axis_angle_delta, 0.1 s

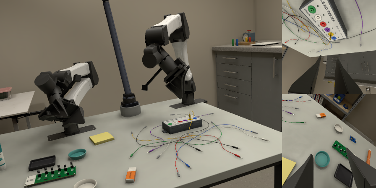R 278 -306 125, 84 5 -53, 40 -72 57, 75. L 309 99 130, 43 44 -79, -71 70 1, 35. Camera 1124 -413 375, -90 38 -23, 41 90 -11

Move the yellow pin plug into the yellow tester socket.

done
